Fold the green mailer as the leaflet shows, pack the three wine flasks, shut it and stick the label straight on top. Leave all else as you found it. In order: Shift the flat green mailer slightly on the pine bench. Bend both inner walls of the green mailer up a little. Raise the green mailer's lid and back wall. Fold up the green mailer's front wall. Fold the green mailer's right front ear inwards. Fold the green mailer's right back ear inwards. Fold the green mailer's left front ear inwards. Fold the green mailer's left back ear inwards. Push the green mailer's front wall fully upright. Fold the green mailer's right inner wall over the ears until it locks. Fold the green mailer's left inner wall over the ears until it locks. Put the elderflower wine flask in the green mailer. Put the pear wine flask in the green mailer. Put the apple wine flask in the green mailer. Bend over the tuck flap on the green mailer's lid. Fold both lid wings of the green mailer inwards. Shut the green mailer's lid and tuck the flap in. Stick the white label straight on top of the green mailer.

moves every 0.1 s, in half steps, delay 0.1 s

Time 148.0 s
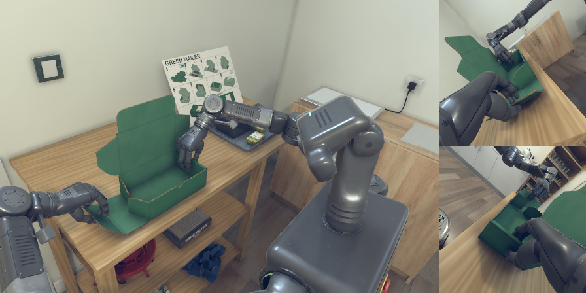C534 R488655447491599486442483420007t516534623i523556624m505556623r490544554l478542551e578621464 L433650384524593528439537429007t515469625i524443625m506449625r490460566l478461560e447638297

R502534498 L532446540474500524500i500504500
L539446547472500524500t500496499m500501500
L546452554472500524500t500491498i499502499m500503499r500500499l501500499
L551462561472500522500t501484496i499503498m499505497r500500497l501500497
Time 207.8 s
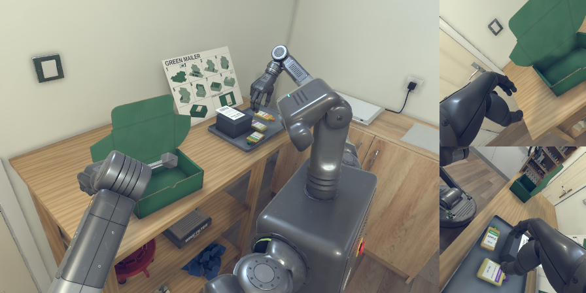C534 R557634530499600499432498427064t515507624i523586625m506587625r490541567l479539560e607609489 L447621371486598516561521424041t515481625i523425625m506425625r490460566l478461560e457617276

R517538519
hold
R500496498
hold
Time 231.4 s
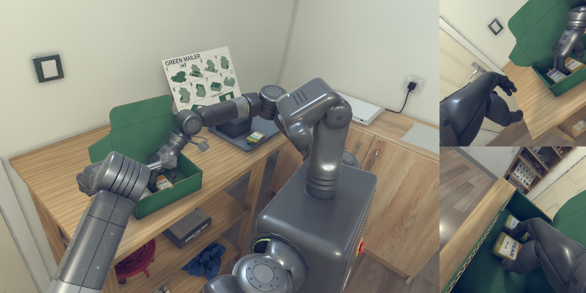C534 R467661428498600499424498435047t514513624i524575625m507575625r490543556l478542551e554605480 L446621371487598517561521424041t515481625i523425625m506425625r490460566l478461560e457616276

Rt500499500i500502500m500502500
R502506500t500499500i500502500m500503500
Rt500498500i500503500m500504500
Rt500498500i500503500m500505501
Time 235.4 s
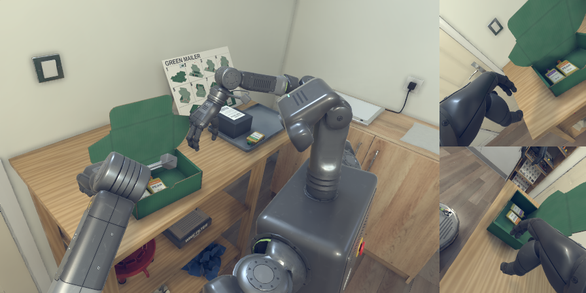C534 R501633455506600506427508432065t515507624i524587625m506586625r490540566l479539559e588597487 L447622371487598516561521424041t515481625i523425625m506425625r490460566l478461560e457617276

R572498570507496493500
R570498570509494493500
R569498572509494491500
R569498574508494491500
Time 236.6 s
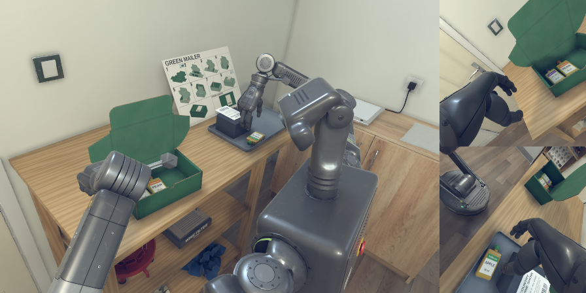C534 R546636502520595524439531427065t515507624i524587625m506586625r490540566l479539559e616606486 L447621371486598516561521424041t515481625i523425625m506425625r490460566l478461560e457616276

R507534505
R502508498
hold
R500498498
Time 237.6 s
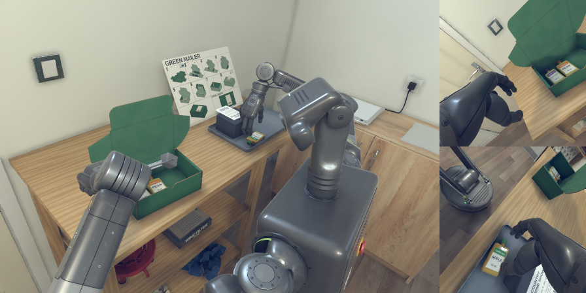C534 R548644505521595525440532427065t515507624i524587625m506586625r490540566l479539559e618609486 L447621371486598516561521424041t515481625i523425625m506425625r490460566l478461560e457616276

R500500498
R502516500
R502534502498500502500
R502538502
R502532502500502502500
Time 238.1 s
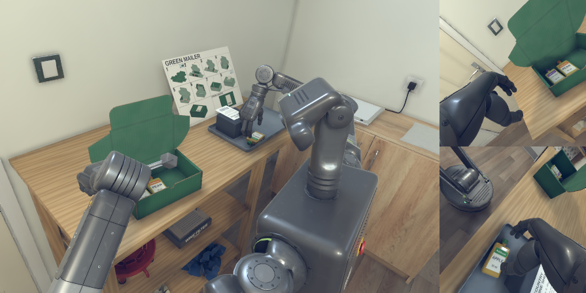C534 R548648505520595524440532427065t515507624i524587625m506586625r490540566l479539559e619610486 L447621371486598516561521424041t515481625i523425625m506425625r490460566l478461560e457616276

R500528500500500502500
R500526498
R502524498e504500501
R502522498e504498499
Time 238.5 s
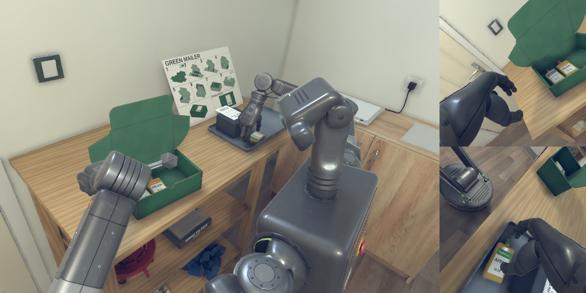C534 R548655506519595524439531427065t515507624i524587625m506586625r490540566l479539559e620612485 L447621371486598516561521424041t515481625i523425625m506425625r490460566l478461560e457616276

R500512498
hold
hold
hold
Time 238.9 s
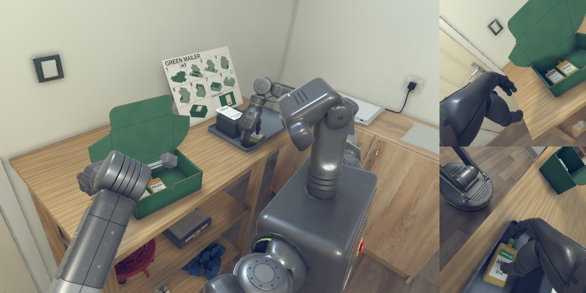C534 R548659506519595524439531427065t515507624i524587625m506586625r490540566l479539559e621612485 L447621371486598516561521424041t515481625i523425625m506425625r490460566l478461560e457617276

R505496505
R511496510
R514498512
R514498512
R518496515
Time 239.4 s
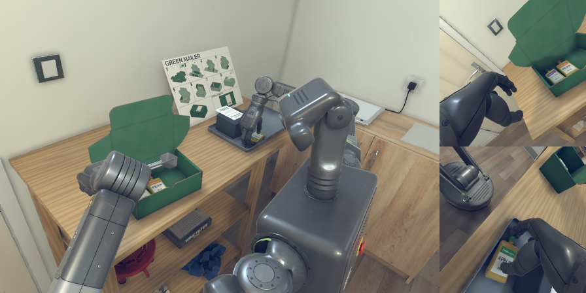C534 R550659508519595524439530427065t515507624i524587625m506587625r490540566l479539559e621612485 L447621371486598516561521424041t515481625i523425625m506425625r490460566l478461560e457617276

R521496520
R523498522
R523498522
R524498524
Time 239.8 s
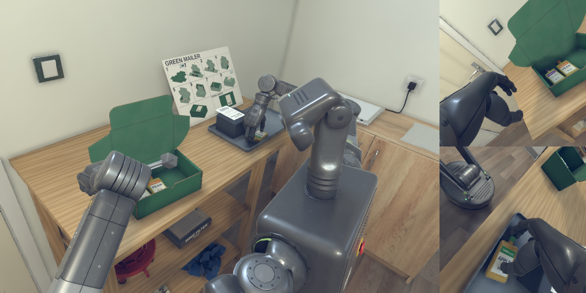C534 R554658512519595524439530427065t515507624i524587625m506587625r490540566l479539559e623613484 L447621371486598516561521424041t515481625i523425625m506425625r490460566l478461560e457617276

R524498524
R523498522
R523498522500500500500
R523498522
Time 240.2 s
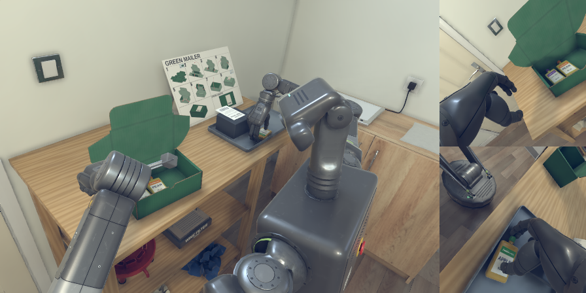C534 R559659517519595523439530427065t515507624i524587625m506587625r490540566l479539559e624613484 L447621371486598516561521424041t515481625i523425625m506425625r490460566l478461560e457617276

R523498522
R523498522
R521494522
R511482510500502500500
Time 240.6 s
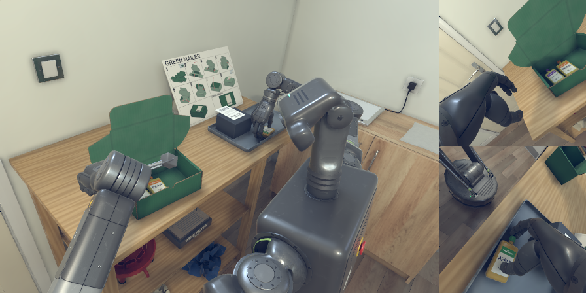C534 R564659522519595523439530426065t515507624i524587625m506587625r490540566l479539559e625614484 L447621371486598516561521424041t515481625i523425625m506425625r490460566l478461560e457617276

R500468498498504502500
R497454495493512507500
R500448498490520511500
R502454502490528513500
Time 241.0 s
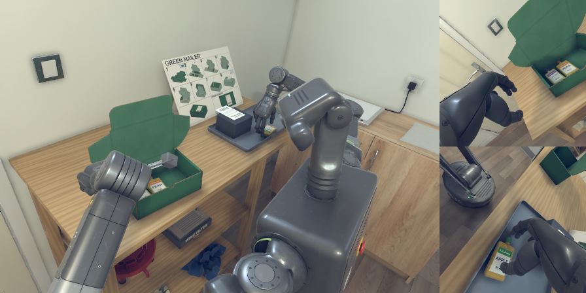C534 R565653524518596520435526429065t515507624i524587625m506587625r490540566l479539559e624613484 L447621371486598516561521424041t515481625i523425625m506425625r490460566l478461560e457617276

R501464504490532513500
R503474507492534509500
R503480507497534508500
R503484507499536508500
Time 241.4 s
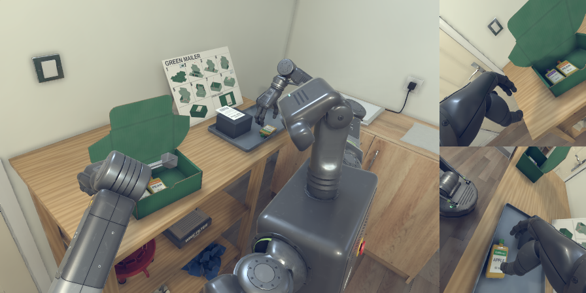C534 R565645524512599509419516444065t515507624i524587625m506587625r490540566l479539559e627613483 L447621371486598516561521424041t515481625i523425625m506425625r490460566l478461560e457617276

R503486507499536508500
R503488509499536506500
R503490509499536506500
R503492509499534506500
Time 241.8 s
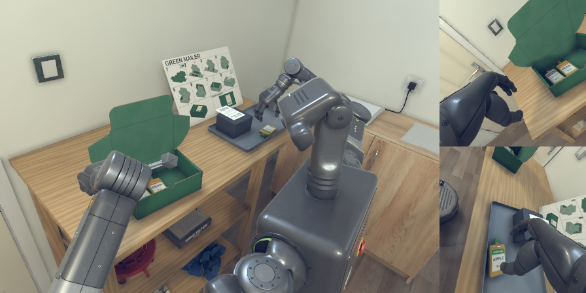C534 R565643526509599505406510468065t515507624i524587625m506587625r490540566l479539559e631614481 L447621371486598516561521424041t515481625i523425625m506425625r490460566l478461560e457617276

R505492509499534506500
R503492509499536506500
R503494509499536504500
R503494507499536504500
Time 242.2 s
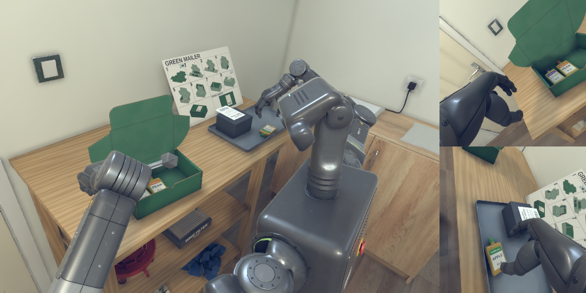C534 R566641529506600502400506494065t515507624i524587625m506587625r490540566l479539559e635616478 L447621371486598516561521424041t515481625i523425625m506425625r490460566l478461560e457617276

R503494509501536504500
R503494509501534504500
R503494509499534506500
R503494509499536506500
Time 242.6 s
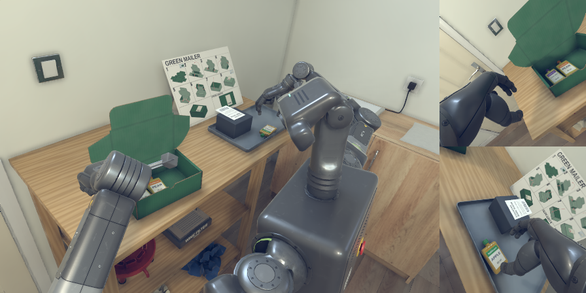C534 R566641531503600501402503521065t515507624i524587625m506587625r490540566l479539559e639617476 L447621371486598516561521424041t515481625i523425625m506425625r490460566l478461560e457617276

R503494507501534504500
R502494502502520502500
hold
hold
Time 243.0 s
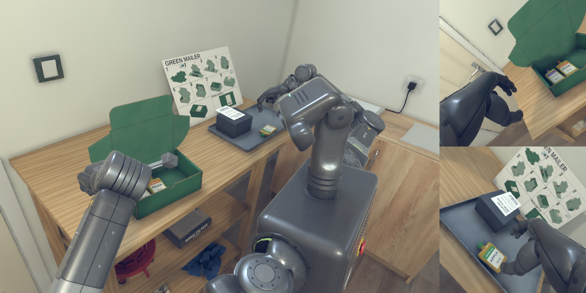C534 R567640532500600500410500543065t515507624i524587625m506587625r490540566l479539559e642619474 L447621371486598516561521424041t515481625i523425625m506425625r490460566l478461560e457617276

hold
R511522508500510500500
R521548518500522500500
R523556518500522500500
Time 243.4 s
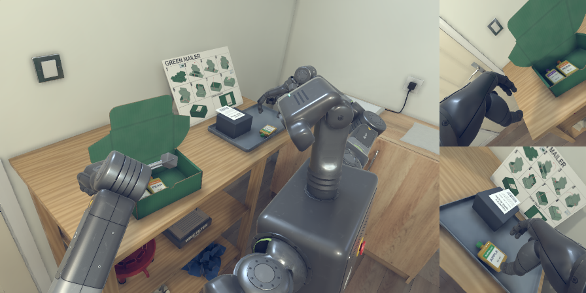C534 R568643534500600500412500548065t515507624i524587625m506587625r490540566l479539559e642619474 L447621371486598516561521424041t515481625i523425625m506425625r490460566l478461560e457617276

R518550515500518498500
R511544508500512498500
R504536503
R500528500
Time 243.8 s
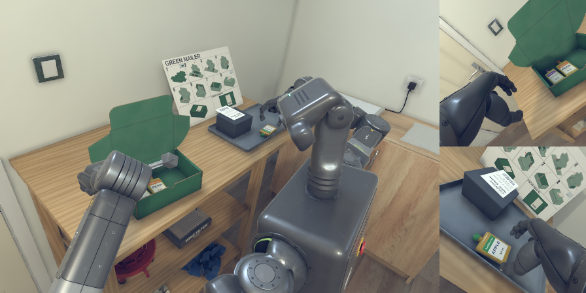C534 R572654537501600500418501557065t515507624i524587625m506587625r490540566l479539559e646620471 L447621371486598516561521424041t515481625i523425625m506425625r490460566l478461560e457617276

R498522500
R496518501
R491512503
R489506504
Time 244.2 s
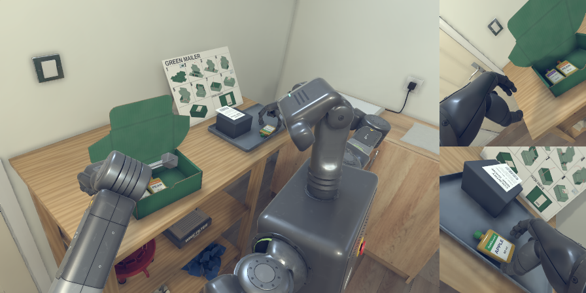C534 R571659537501600500418501557066t515506624i524587625m506587625r490540566l479539559e646620471 L447621371486598516561521424041t515481625i523425625m506425625r490460566l478461560e457617276

R487504506
R487504508t501504500
R487504508t501507501
R495504503t501508501
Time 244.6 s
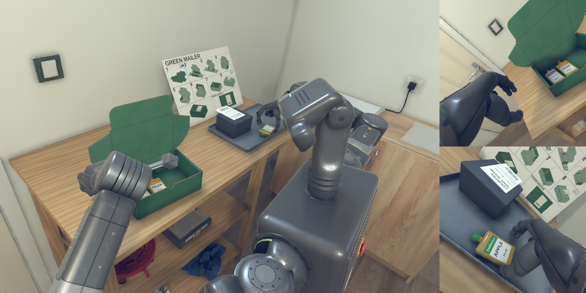C534 R569660539501600500418501558070t514502624i524587625m506587625r490540566l479539559e644620472 L447621371486598517561521424041t515481625i523425625m506425625r490460566l478461560e457617276

R503502496t501509501
R505498495t501504500
Rt500501500
hold
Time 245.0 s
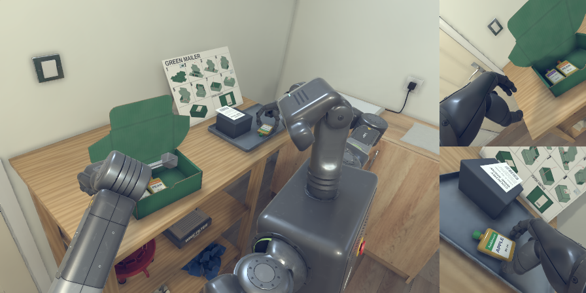C534 R569660539501600500418501557062t515509625i524587625m506587625r490540566l479539559e644620472 L447621371486598516561521424041t515481625i523425625m506425625r490460566l478461560e457617276

Rt500498500
hold
R496498489500496502500
R489498478500490502500
R488498476500488500500
R487498478500490500500
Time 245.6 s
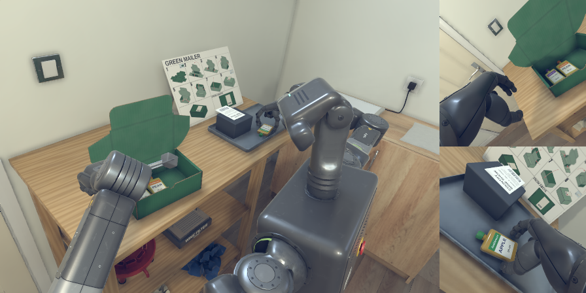C534 R568660537500600500416500554064t515508625i524587625m506587625r490540566l479539559e645620472 L447621371486598516561521424041t515481625i523425625m506425625r490460566l478461560e457617276

R491506482500492500500
R494510489
R497508495500498500500
hold
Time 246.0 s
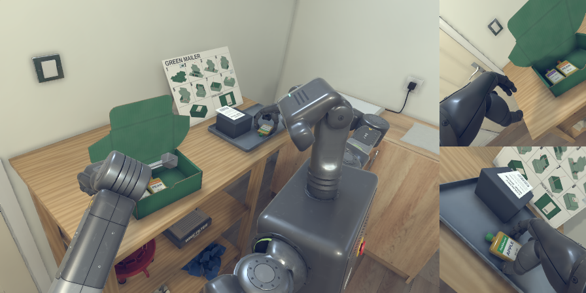C534 R566662533500600500413500550064t515508625i524587625m506587625r490540566l479539559e645620471 L447621371486598516561521424041t515481625i523425625m506425625r490460566l478461560e457617276

hold
Rt500502500i500497500m500497500
R500500498t500508500i500492500m500492500
Rt500511500i500488500m500488500
Rt500511500i500488500m500488500
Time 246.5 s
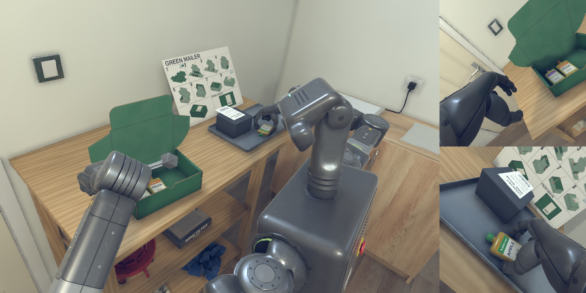C534 R566662533500600500413500549060t515509625i524583625m506584625r490540566l479539559e645620471 L447621371486598516561521424041t515481625i523425625m506425625r490460566l478461560e457617276

Rt500500499i500501500m500499500
Rt501510499i500497499m500499499r500500499l500500499
Rt501520497i499492499m500494498r500500497l500500497
Rt502526495i499488498m500490497l501500497
Rr500500497
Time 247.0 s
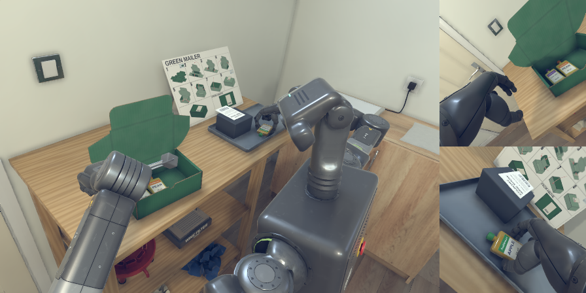C534 R566662533500600500413500549048t515514624i524577625m506577625r490540564l479539558e645620471 L447621371486598516561521424041t515481625i523425625m506425625r490460566l478461560e457617276

Rt502526495i499485497m499486497r500500497l501501497
hold
Rr500500497l500500498
R500496498r500500497l500500498
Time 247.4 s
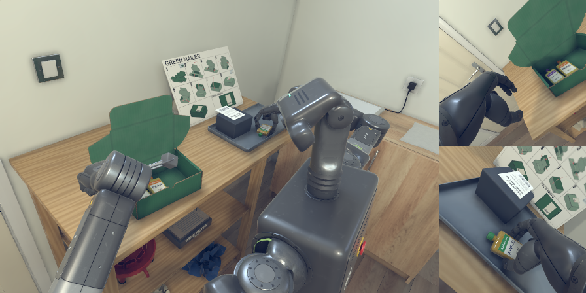C534 R566662533500600500413500549047t515515624i524576625m506576625r491540561l479540554e645620471 L447621371486598516561521424041t515481625i523425625m506425625r490460566l478461560e457617276

R500478498
R500456498
R500432498t502527494r499501499l500501499
R500418498
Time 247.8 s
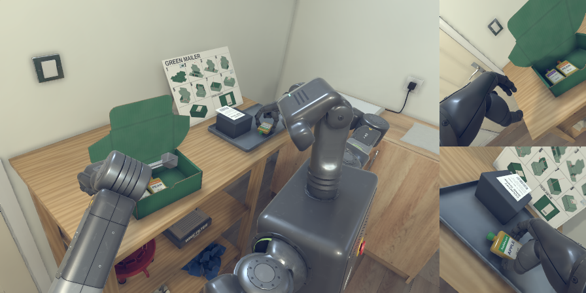C534 R566658533500600500413500549047t515515624i524576625m506576625r491540558l479540553e645620472 L447621371486598516561521424041t515481625i523425625m506425625r490460566l478461560e457617276

R498414500
R498420500r500501499l500501499
R498448498
hold
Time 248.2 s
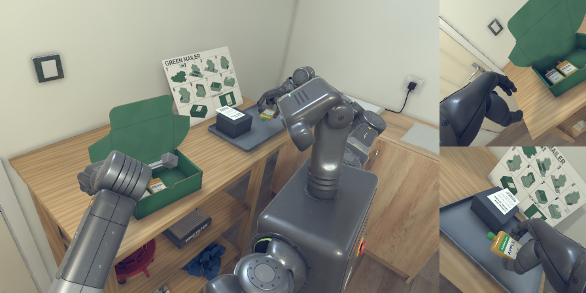C534 R566641533500600500413500549047t515515624i524576625m506576625r490541557l479541552e642618474 L447621371486598516561521424041t515481625i523425625m506425625r490460566l478461560e457617276

R500496498r500501499
hold
R495496493500498500500
R471482465500488500500
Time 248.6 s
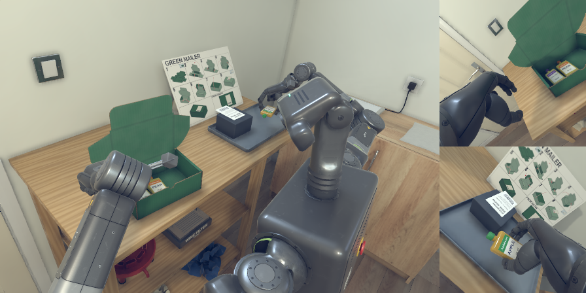C534 R566638533500600500413500549047t515515624i524576625m506576625r490542556l478541551e641618474 L447621371486598516561521424041t515481625i523425625m506425625r490460566l478461560e457617276

R446470434502476500500
R434472418502472500500
R431480414500470500500
R431490416498470500500
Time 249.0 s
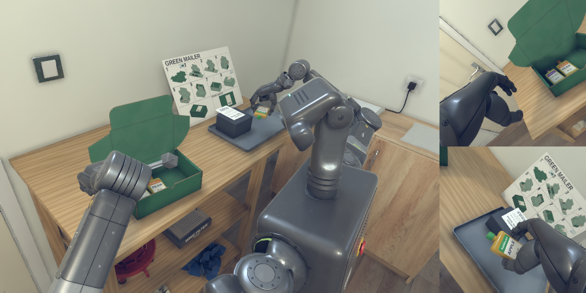C534 R555634519500600501406500534047t515515624i524576625m506576625r490542556l478541551e639617476 L447621371486598516561521424041t515481625i523425625m506425625r490460566l478461560e457617276

R431496416498470500500
R433498416500470500500
R431496414500470502500e465482519 Le498500500
R431496414500470502500
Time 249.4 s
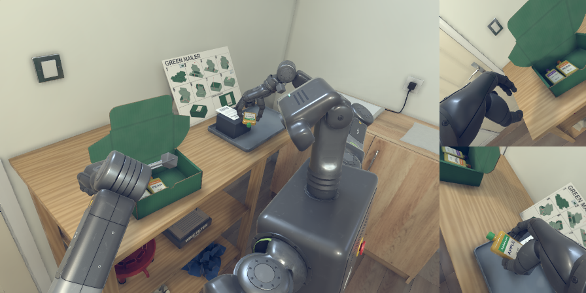C534 R539633501500600501401500511047t515515624i524576625m506576625r490542556l478541551e632615480 L447621371486598516561521424041t515481625i523425625m506425625r490460566l478461560e457617276

R431496414500470500500
R431500414498470500500
R431498416500470502500
R433498416500470500500
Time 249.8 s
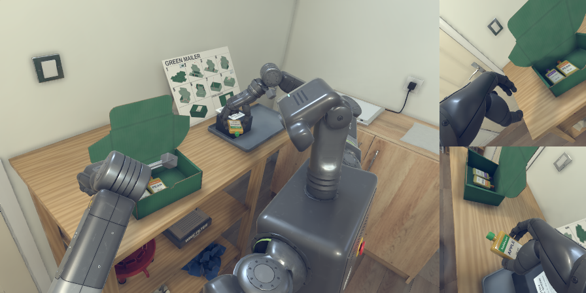C534 R524633483500600500401500488047t515515624i524576625m506576625r490542556l478541551e622611485 L447621371486598516561521424041t515481625i523425625m506425625r490460566l478461560e457617276

R431498416500470500500e428474517
R428498417500470502500
R428496419500470502500
R425500423498472500500
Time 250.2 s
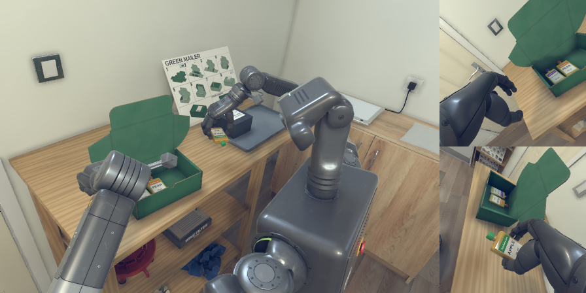C534 R508633465500600501406500466047t515515624i524576625m506576625r490542556l478541551e606606488 L447621371486598516561521424041t515481625i523425625m506425625r490460566l478461560e457616276

R421498426500472500500
R418500432500472502500e400486492
R416502434500474502500e397486483
R421508439500476502500e400492478
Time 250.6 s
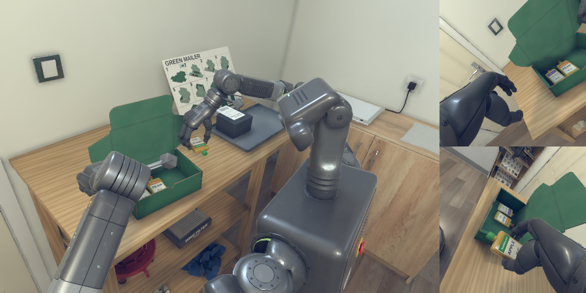C534 R490634450500600500415500447047t515515624i524576625m506576625r490542556l478541551e583603488 L446621371486598516561521424041t515481625i523425625m506425625r490460566l478461560e457616276

R426518441500478502500
R450544459500484500500
R471564477500490502500
R489576492
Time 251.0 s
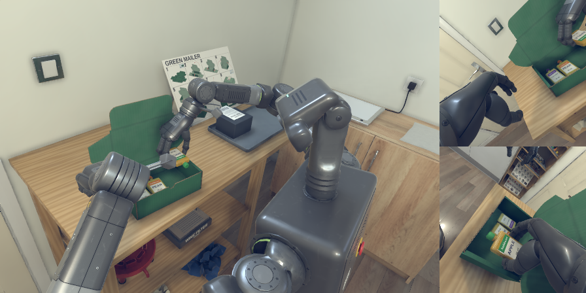C534 R475641439501600500424501435047t515515624i524576625m506576625r490542556l478541551e564604484 L446621371487598517561521424041t515481625i523425625m506425625r490460566l478461560e457616276

R502574500
R504562503e503526505
R502550500e502518502
R500540498
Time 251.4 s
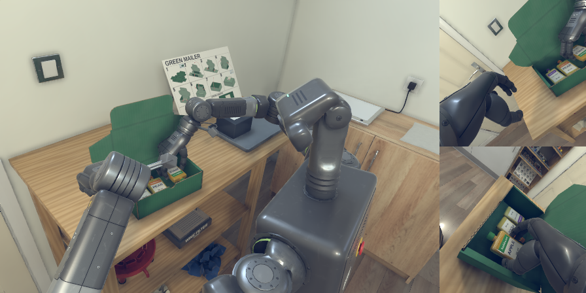C534 R474656439500600500425500434047t515515624i524576625m506576625r490542556l478541551e563612485 L447621371487598516561521424041t515481625i523425625m506425625r490460566l478461560e457617276

R499532496
R500522498
Rt501528494m501491498r500501500
Ri499488498m500490499
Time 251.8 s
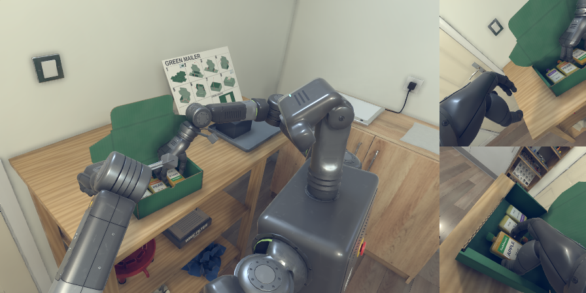C534 R474659438497600500424498434046t515513624i524574625m506574623r490542556l478541551e563614485 L447621371486598517561521424041t515481625i523425625m506425625r490460566l478461560e457616276

hold
R500500502500500500500
hold
hold
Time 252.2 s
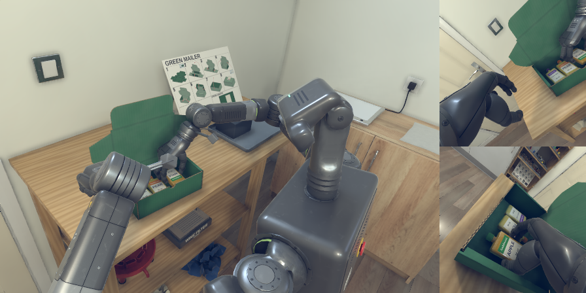C534 R473659438496600500424497435047t515513624i524574625m506574624r490543556l478541551e563614485 L447621371487598516561521424041t515481625i523425625m506425625r490460566l478461560e457617276

hold
hold
R502498500500500500500
hold
Rm500489497
